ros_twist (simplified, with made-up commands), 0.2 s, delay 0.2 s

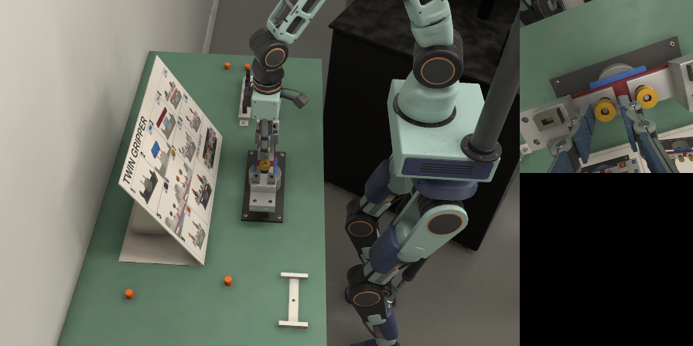R 405 93 119, 0 -1 -100, 5 100 -1, 33. Base. Camera 360 1154 1144, 4 -69 -73, -100 -7 1

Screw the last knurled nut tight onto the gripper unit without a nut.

twist: {linear: {x: 0.000, y: 0.000, z: 0.000}, angular: {x: 0.00, y: 0.00, z: 0.00}}
gripper: {position: 0.014}
cmd_vel: {linear: {x: 0.000, y: 0.000}, angular: {z: 0.00}}
